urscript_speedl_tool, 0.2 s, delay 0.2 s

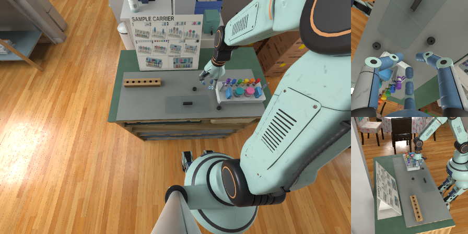R 181 530 400, 0 100 0, -18 0 98, 30, tips 0 -23 147, 20 12 147, -20 11 147. Base. Camera 1493, 0 93 36, 100 0 0

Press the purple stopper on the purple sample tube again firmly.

speedl(in_tool([-0.219, 0.046, -0.011, 0.01, 0.00, -0.19]), a=5)
rq_move(201)
set_thumb([0.000, 0.000, 0.000])
set_index([0.000, 0.000, 0.000])
set_middle([0.000, 0.000, 0.000])
set_base([0.000, 0.000, 0.00])
